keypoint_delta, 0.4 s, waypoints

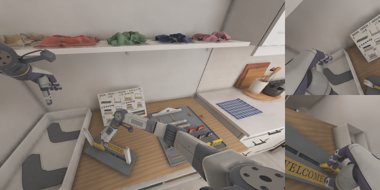R -230 628 352, -27 94 19, -56 1 -83, 25, tips 15 27 125, 24 66 125, 6 67 125, -10 40 66, -21 39 60. L -386 235 342, 0 100 0, 37 0 -93, 96, tips 15 12 123, 21 -106 124, 4 -106 125, -13 -107 122, -28 -104 102. Base. Head -22 35. Camera 745, 0 57 82, 100 0 0

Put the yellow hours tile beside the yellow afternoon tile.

R653453504547500510510499539i500500500m500501500r500500500l500500499 L500500500 B500500500
